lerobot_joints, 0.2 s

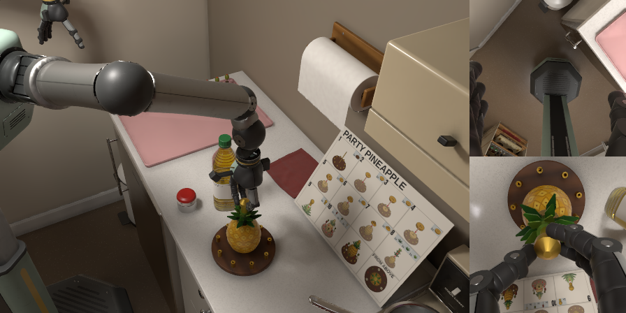R joints 45 125 -80 100 -57 20 32, 151 -709 214, 1 1 -100, 76 65 1, 20, tips 0 -20 144, 23 7 146, 0 18 146, -23 77 145. L joints 123 19 -125 92 -66 30 -110, 570 124 309, 0 0 -100, 0 -100 0, 126, tips 0 76 145, 23 -74 147, 0 -74 147, -23 -74 147. Torso joints 920. Base. Camera -616 -944 1113, 69 24 -68, 33 -94 0
{"right_j1.pos": 44.9, "right_j2.pos": 125.5, "right_j3.pos": -79.7, "right_j4.pos": 99.8, "right_j5.pos": -56.9, "right_j6.pos": 19.7, "right_j7.pos": 32.1, "right_grip.pos": 16, "right_thumb_x.pos": 0.0, "right_thumb_y.pos": -19.7, "right_thumb_z.pos": 144.2, "right_index_x.pos": 23.0, "right_index_y.pos": 7.4, "right_index_z.pos": 145.7, "right_middle_x.pos": 0.0, "right_middle_y.pos": 18.5, "right_middle_z.pos": 146.4, "right_ring_x.pos": -23.0, "right_ring_y.pos": 77.3, "right_ring_z.pos": 145.4, "left_j1.pos": 122.8, "left_j2.pos": 19.1, "left_j3.pos": -124.6, "left_j4.pos": 91.9, "left_j5.pos": -66.2, "left_j6.pos": 30.0, "left_j7.pos": -110.3, "left_grip.pos": 100, "left_thumb_x.pos": 0.0, "left_thumb_y.pos": 75.7, "left_thumb_z.pos": 144.9, "left_index_x.pos": 23.0, "left_index_y.pos": -74.1, "left_index_z.pos": 146.5, "left_middle_x.pos": 0.0, "left_middle_y.pos": -74.1, "left_middle_z.pos": 146.5, "left_ring_x.pos": -23.0, "left_ring_y.pos": -74.1, "left_ring_z.pos": 146.5, "t1.pos": 919.8, "forward.pos": 0.0, "left.pos": 0.0, "turn_left.pos": 0.0}

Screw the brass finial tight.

{"right_j1.pos": 49.5, "right_j2.pos": 125.2, "right_j3.pos": -80.9, "right_j4.pos": 99.3, "right_j5.pos": -60.3, "right_j6.pos": 17.9, "right_j7.pos": 57.2, "right_grip.pos": 4, "right_thumb_x.pos": 0.0, "right_thumb_y.pos": -4.6, "right_thumb_z.pos": 138.2, "right_index_x.pos": 23.0, "right_index_y.pos": -2.0, "right_index_z.pos": 141.3, "right_middle_x.pos": 0.0, "right_middle_y.pos": 3.4, "right_middle_z.pos": 140.4, "right_ring_x.pos": -23.0, "right_ring_y.pos": 77.1, "right_ring_z.pos": 145.6, "left_j1.pos": 122.8, "left_j2.pos": 19.1, "left_j3.pos": -124.6, "left_j4.pos": 91.9, "left_j5.pos": -66.2, "left_j6.pos": 30.0, "left_j7.pos": -110.3, "left_grip.pos": 100, "left_thumb_x.pos": 0.0, "left_thumb_y.pos": 75.8, "left_thumb_z.pos": 144.9, "left_index_x.pos": 23.0, "left_index_y.pos": -74.1, "left_index_z.pos": 146.5, "left_middle_x.pos": 0.0, "left_middle_y.pos": -74.1, "left_middle_z.pos": 146.5, "left_ring_x.pos": -23.0, "left_ring_y.pos": -74.1, "left_ring_z.pos": 146.5, "t1.pos": 919.8, "forward.pos": -0.2, "left.pos": -0.1, "turn_left.pos": 0.0}
